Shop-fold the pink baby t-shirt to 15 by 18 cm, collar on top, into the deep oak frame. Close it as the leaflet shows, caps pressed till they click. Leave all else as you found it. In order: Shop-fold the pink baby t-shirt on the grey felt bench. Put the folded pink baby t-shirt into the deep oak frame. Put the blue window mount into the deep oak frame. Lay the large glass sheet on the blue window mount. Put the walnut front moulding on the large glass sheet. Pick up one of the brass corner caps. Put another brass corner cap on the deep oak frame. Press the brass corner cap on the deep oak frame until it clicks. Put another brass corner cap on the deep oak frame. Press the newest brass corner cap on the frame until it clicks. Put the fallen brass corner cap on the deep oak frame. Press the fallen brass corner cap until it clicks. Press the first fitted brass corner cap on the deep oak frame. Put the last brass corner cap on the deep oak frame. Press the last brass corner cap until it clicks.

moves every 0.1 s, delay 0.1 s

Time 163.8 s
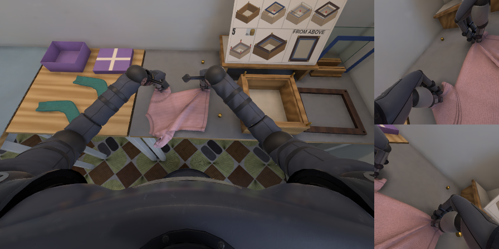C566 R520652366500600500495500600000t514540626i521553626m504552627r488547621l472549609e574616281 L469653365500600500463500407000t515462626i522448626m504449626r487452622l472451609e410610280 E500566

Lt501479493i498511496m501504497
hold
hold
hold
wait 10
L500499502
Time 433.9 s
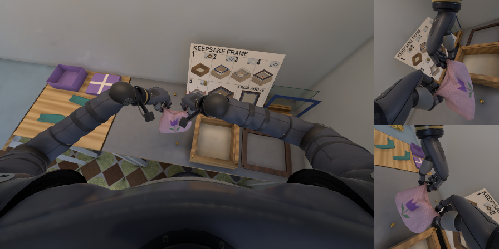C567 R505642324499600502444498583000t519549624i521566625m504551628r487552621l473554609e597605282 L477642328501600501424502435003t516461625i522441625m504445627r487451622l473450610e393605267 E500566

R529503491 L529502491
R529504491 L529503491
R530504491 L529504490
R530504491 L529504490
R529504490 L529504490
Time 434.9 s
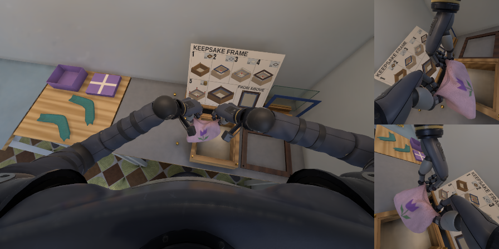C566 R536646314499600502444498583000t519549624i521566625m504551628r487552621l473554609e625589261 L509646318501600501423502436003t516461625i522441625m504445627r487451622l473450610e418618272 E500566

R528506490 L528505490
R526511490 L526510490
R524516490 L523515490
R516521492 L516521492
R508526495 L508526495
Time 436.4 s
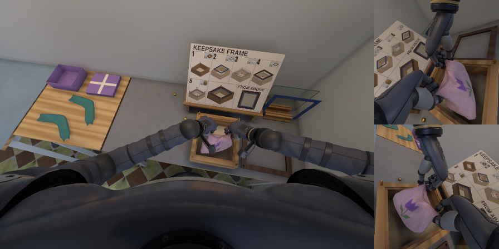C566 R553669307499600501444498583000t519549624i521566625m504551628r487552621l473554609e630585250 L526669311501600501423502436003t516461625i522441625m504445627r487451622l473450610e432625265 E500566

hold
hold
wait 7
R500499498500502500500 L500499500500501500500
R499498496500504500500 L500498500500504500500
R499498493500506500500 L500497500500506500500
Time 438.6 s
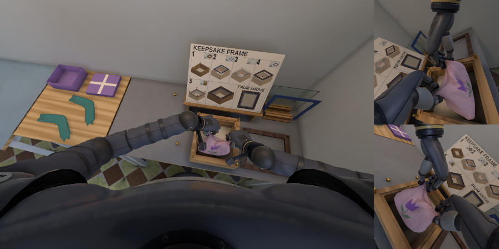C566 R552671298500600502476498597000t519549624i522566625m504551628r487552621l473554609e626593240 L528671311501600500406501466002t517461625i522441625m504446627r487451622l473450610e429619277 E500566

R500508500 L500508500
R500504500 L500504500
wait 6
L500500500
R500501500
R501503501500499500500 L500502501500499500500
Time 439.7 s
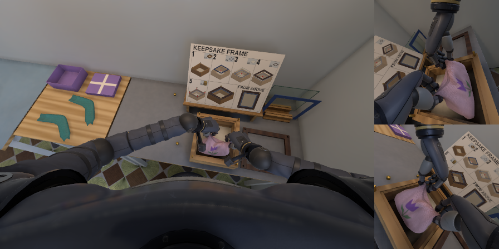C566 R552674298500600502475498597000t519549624i522566625m504551628r487552621l473554609e625595239 L528674311501600500406501466002t517461625i522441625m504446627r487451622l473450610e430620276 E500566

R501505503500498500500 L500505501500498500500
R502509505500496500500 L500509501500496500500
R503512507500495500500 L500512502500495500500
R503513511501494500500 L500513504500494500500
R503512514500493500500 L501512507500493500500
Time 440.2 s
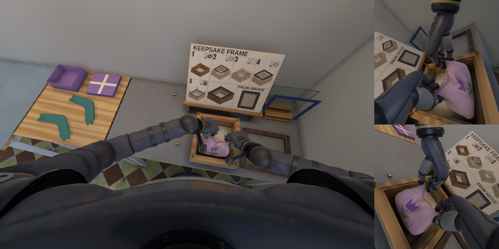C566 R553678300500600502470498595000t519549624i522566625m504551628r487552621l473554609e625595241 L528678312501600500408501461002t517461625i522441625m504445627r487451622l473450610e431621274 E500566

R502511516500492500500 L500511509501493500500
R502511517500492501500 L500511509501493500500
R503511516500493501500 L500511508500493500500
R503511516500493500500 L500510509500493500500
R502512516500494500500 L500511510500493500500
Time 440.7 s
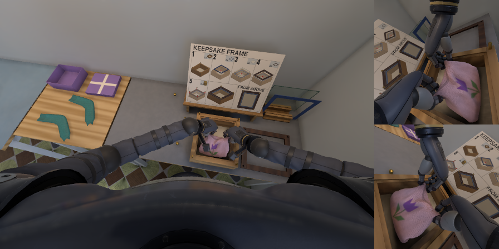C567 R554684308499600502457498590000t519549624i521566625m504551628r487552621l473554609e623596247 L528684316501600501414501449002t517461625i522441625m504445627r487451622l473450610e435623271 E500566

R502512516500494500500 L500513510500494500500
R502512515500494500500 L500514511500494500500
R502512515500495500500 L500513511501494500500
R501511513500496500500 L501511509501495500500
R501508510500497500500 L500509507500496500500
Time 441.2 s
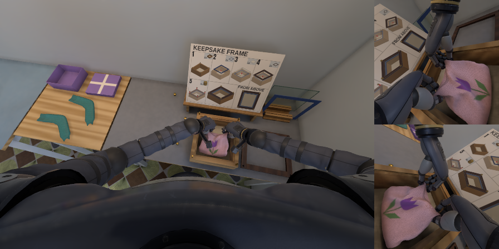C567 R555691317499600502447498585000t519549624i521566625m504551628r487552621l473554609e621597255 L528691322501600501420501440002t516461625i522441625m504445627r487451622l473450610e440624269 E500566

R501505507500497500500 L500506505
R501503505 L500504504500498500500
R500502503
hold
hold
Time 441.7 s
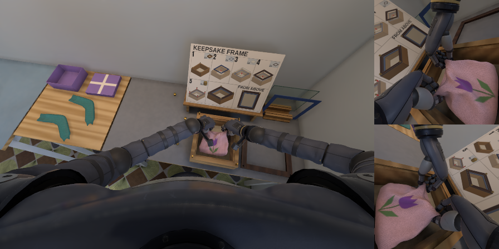C567 R556694320499600501444498583000t519549624i521566625m504551628r487552621l473554609e619597260 L528694324501600500423501436002t516461625i522441625m504445627r487451622l473450610e443624269 E500566

R500501500502500499500 L500501501502500500500
R500502501504500499500 L500503502504500499500
R500504503505500499500 L500505503505500499500
R500506504507500499500 L499506503507500499500
R500508505508500499500 L500508504508500498500
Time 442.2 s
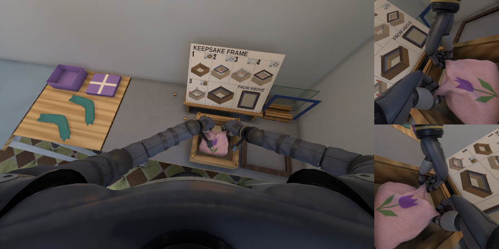C566 R556695321500600506444495583000t519549624i521566625m504551628r487552621l473554609e618600257 L528695326502600505423505436002t516461625i522441625m504445627r487451622l473450610e443625268 E500566

R500509504509500498500e490516484 L500509504509500498500
R501508503508500498500e490514484 L500508503508500499500
R501508502506500499500 L500508502506500499500
R501506501504500499500 L500506502504500499500
R501505501503500499500 L500505501503500500500
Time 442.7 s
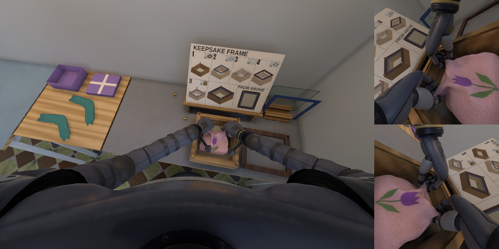C566 R556699324502598520443485581000t519549624i521566625m504551628r487552621l473554609e613607249 L529699328505598519424516437002t516461625i522441625m504445627r487451622l473450610e445626263 E500566

hold
hold
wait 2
Rt498508497i499495499m500494496r500501500l499502500 Lt500486495i499507498m500506497r500498500l499498500
Rt497495500i499498500m499504498r500508501l499507500 Lt499498498i499500499m500498498r500492500l497490501
Rt497483501i500502501m500513499r500515501l498513500 Lt499510500i499492500m500490499r499480502l497483501
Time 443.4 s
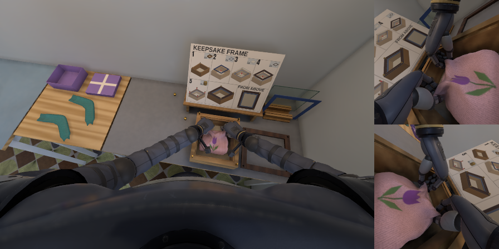C566 R556700324503597522443483581000t519549624i521566625m504551627r487552621l472555609e611609247 L529701328505598521424517438003t516461625i521441626m504445627r487450622l472449610e447627262 E500566

Rt497478501i500503501m500516500r500512500l500516500 Lt499515500i500490500m500487499r500484501l500485500
Rt498478500i500503500m501512499r500508499 Lt499516500i500490500m500487499r501492499l501491499
R499499501t499488500m500508499r500506499l501506500 Lt500508500i500496500m500493500r501495499l501494499
Rr500504500l500506500 Lm500498500r500496499l501496499
Rt499497500l499506500
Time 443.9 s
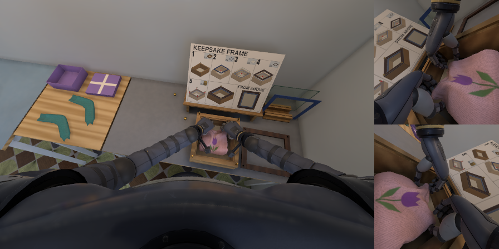C566 R556701324503597522444483581028t516526624i521569625m504568625r487568621l474569609e611610246 L529701328505598521424517438031t515476624i521430625m504430625r488433622l471430610e447627262 E500566

Rt499498500
Rt499498500l498506500
R501499502
L500499500
Rt499498500l498504500
R501498502l497503500
L500500500
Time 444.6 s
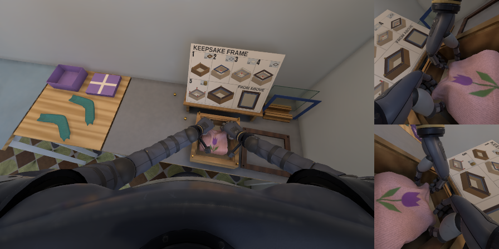C566 R556701324503597522444483581030t515524624i521569625m504570625r487570622l474573609e611610246 L529700328505598522424517438031t515476625i521431625m504430625r487430621l472429609e446627262 E500566

hold
L500499501
Rl498501500
R501498502t499500500
hold
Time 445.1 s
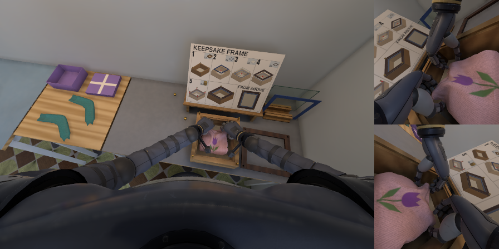C566 R556700324503597522443483581031t515523624i521569625m504570625r487570622l473573609e611609246 L529700328505598521424517438031t515476625i521431625m504430625r487430621l472429609e446627262 E500566

hold
Rl498501499
Rt500501500
R501497502l497500500 L500497499
R500493501 L500493499
R500487500 L500487498
R499482498 L500480498
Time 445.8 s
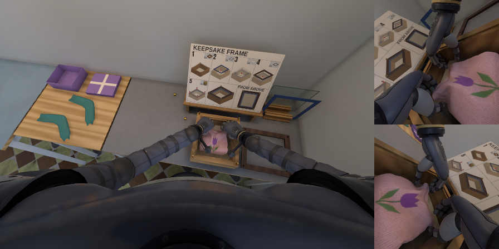C566 R556698324503597522443483581030t515524624i521569625m504570625r487570622l471572609e612608246 L528698328505598522424517438031t515476625i521431625m504430625r487430621l472429609e445627262 E500566

R498478497l501500500 L500476498
R499475497l502499500 L500473497
R500473497l502499500 L499470497e487499503
R500473497 L498470497e487498505
R502475498499501501500 L493475498499500500500
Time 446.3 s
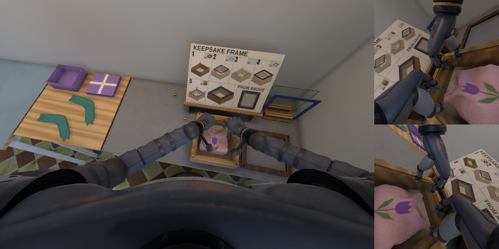C566 R556685322503597522443483581030t514524624i521569625m504570625r487570622l472572609e619601247 L528683327505598522424517438031t515476625i521431625m504430625r487430621l472429609e440627262 E500566

R507478499498502501500 L484483498497499500500
R514481500497504501500 L476488498496498500500
R519483501497506501500 L472491498496498501500
R522485501496507501500 L471492498496499501500
R523486501495507501500 L471492498495499501500
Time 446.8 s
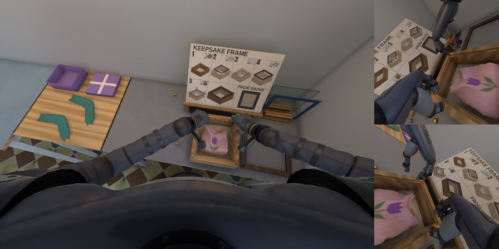C566 R563674322503598518450486585030t514524624i521569625m504570625r487570622l472572609e626592247 L518676325503599516425513435031t515476625i521431625m504430625r487430621l472429609e430625262 E500566

R523486502495507501500 L471492498495498501500
R523486501496507502500 L471492498495498501500
R523486501496507502500 L472492497496498501500
R523486501495506501500 L472491498496498501500
R523486502495507501500 L472492498495498501500
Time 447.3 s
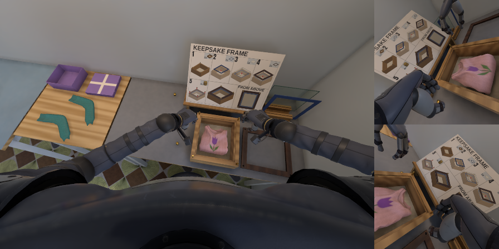C566 R575667322502600509462492592030t514524624i521569625m504570625r487570622l472572609e632581247 L502671324502600508427507432031t515476625i521431625m504430625r487430621l472429609e416622261 E500566

R523486501496507501500 L471492498495498501500
R521487501496506501500 L474493498496499501500
R517490501497505501500 L478494498497499500500
R513493501497504501500 L484495499498499500500
R509495500 L490497499498499500500
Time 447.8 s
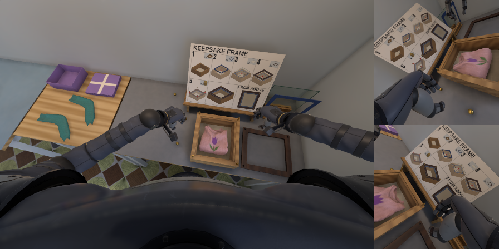C566 R586661323500600502472498596030t514524624i521569625m504570625r487570622l472572609e636570246 L488667322500600501429501430031t515476625i521431625m504430625r487430621l472429609e405617261 E500566

R506497500499501500500 L494498500
hold
R500499501 L499500500
hold
hold
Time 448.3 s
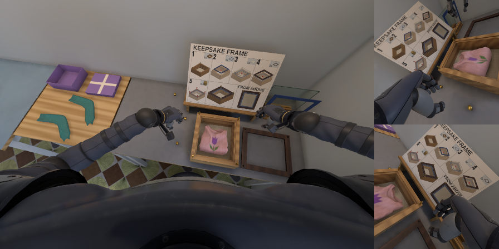C566 R588659323500600500474500596030t514524624i521569625m504570625r487570622l472572609e637568246 L486667322500600500429500429031t515476625i521431625m504430625r487430621l472429609e402615260 E500566

hold
L505501500501501500500t500494500i500504500m500504500r500504500l500505500
L511502500503502500500t500493500i500505500m500505500r500505500
L518503500505503500500i500505500m500505500l500505500
L524503499507503500500t500495500i500505500m500505500r500505500l501505500
L528504499509504499500t500498500i500501500m500501500r500505500
